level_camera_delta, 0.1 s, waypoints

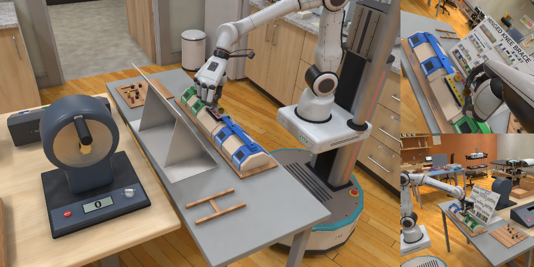R 66 730 1201, 0 100 0, -55 0 -83, 7, tips 17 45 155, 31 84 156, 9 63 99, -14 59 88, -30 58 79. Base. Camera 825, 1 59 81, 100 -2 0

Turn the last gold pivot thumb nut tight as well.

R501500500500500500493t508504498i495496498m500500500r500500500l500500499 B500499500
